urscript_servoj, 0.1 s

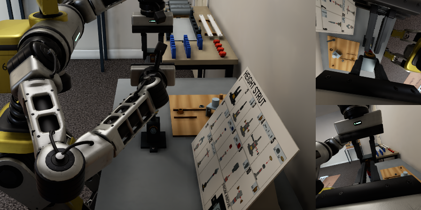R joints 38 64 -45 132 -33 34 -71, 322 -48 292, 1 100 0, 100 -1 0, 12. L joints 113 15 -84 105 -65 95 2, 323 -6 291, 0 0 -100, -100 1 0, 32. Torso joints 334. Base. Camera 308 -1038 669, 3 89 -46, 100 -3 0
servoj([0.6687, 1.1245, -0.7816, 2.2953, -0.5779, 0.5857, -1.2388]) # right
rq_move(227) # right
servoj([1.9788, 0.2605, -1.4682, 1.8353, -1.1321, 1.6626, 0.0303]) # left
rq_move(181) # left
set_torso([0.334])
set_base([0.000, 0.000, 0.0000])

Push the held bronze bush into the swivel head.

servoj([0.6726, 1.1207, -0.7858, 2.2938, -0.5826, 0.5838, -1.2351]) # right
servoj([1.9794, 0.2616, -1.4661, 1.8349, -1.1310, 1.6623, 0.0297]) # left
rq_move(254) # left
